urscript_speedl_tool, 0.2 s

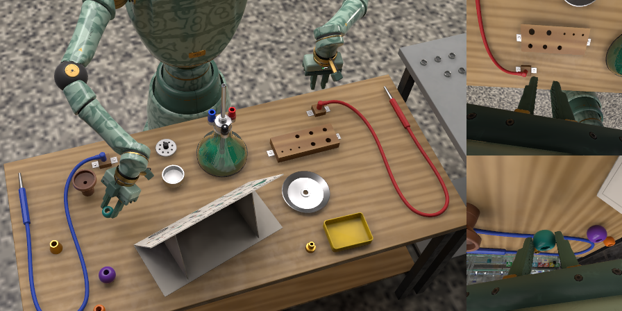R -318 1628 865, -42 83 -36, 72 6 -69, 34. L 309 1467 1226, 0 100 0, -99 0 -13, 22. Base. Camera 1719, 3 84 55, 100 -3 0

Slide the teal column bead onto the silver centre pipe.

speedl(in_tool([0.061, -0.007, -0.259, -0.36, 0.44, -0.99]), a=5) # right
rq_move(186) # right
speedl(in_tool([0.000, 0.000, 0.000, 0.00, 0.00, 0.00]), a=5) # left
rq_move(204) # left
set_base([0.000, 0.000, 0.00])
